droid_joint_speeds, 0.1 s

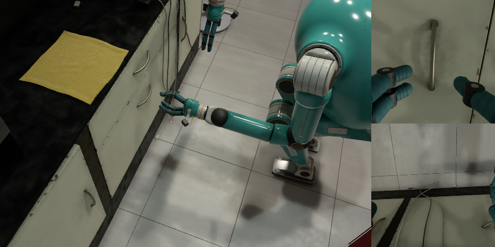R joints 135 44 -71 103 96 -96 0, 506 14 446, 0 0 -100, 0 100 0, 126, tips 0 -75 146, 12 74 147, -12 74 147. L joints 33 0 9 104 32 -1 145, 620 231 248, 100 0 -1, 1 -1 100, 47, tips 0 32 146, 12 -32 147, -12 -32 147. Torso joints 92. Camera 263 1062 1363, 17 -55 -81, -94 -35 4

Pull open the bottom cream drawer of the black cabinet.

[0.00, 0.00, 0.00, 0.00, 0.00, 0.00, 0.00, 0.00, 0.000, 0.000, 0.000, 0.000, 0.000, 0.000, 0.000, 0.000, 0.000, 0.42, 0.08, 0.16, -0.35, 0.04, -0.07, -0.04, 0.70, 0.000, -0.012, 0.000, 0.000, 0.012, 0.000, 0.000, 0.012, 0.000, 0.000]
